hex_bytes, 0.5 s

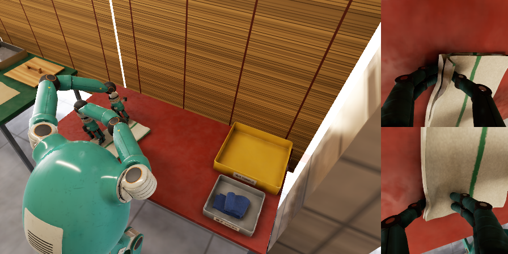R -473 1110 954, 19 97 -12, 84 -22 -50, 45, tips 0 -43 144, 12 18 147, -12 20 147. L -359 1114 1120, 24 96 -15, 81 -29 -51, 21, tips 0 17 146, 12 -19 146, -12 -21 146. Base. Camera 1135, 3 72 70, 100 -4 0

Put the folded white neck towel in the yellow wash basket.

80383F81479F81880AC928007DB7F98007AA8028007997FF80083E8167727FC7FBFF48008037FB8008457FD80083D801800800800
